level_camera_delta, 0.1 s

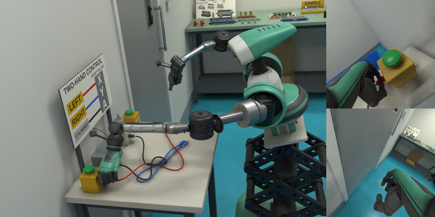R -52 794 1886, -26 97 1, 6 0 100, 14, tips 17 27 107, 17 68 108, 7 43 74, -10 40 66, -21 39 60. L -318 864 1161, -5 100 4, 32 -2 95, 2, tips 20 -35 106, 19 -57 106, 7 -45 63, -10 -42 56, -22 -42 51. Base. Camera 892, -5 43 90, 99 12 0

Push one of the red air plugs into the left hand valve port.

R499500500500500500501t500500500i500500500m500500500r500500500l500500499 L498500500501498501499t501475485i506524479m500501500r500500501l501501501 B500500500
